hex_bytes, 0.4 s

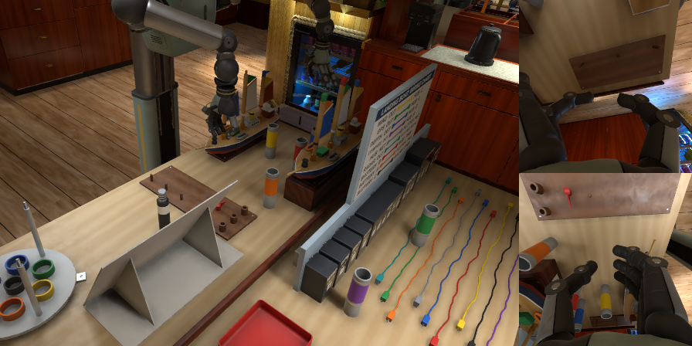R -74 678 1197, -2 100 4, -80 -4 60, 23, tips 0 -21 145, 23 19 147, 0 19 147, -23 20 147. L 303 657 1688, 0 100 0, -56 0 83, 32, tips 0 26 129, 23 -103 129, 0 -24 131, -23 -103 129. Base. Camera 1726, 4 57 82, 100 -7 0

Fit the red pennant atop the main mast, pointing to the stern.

B065B1AAC82A81780CD1B8008008008008008008008008008008008008057FF7FE800800800BF3800800800800800800800800800800800800800800800
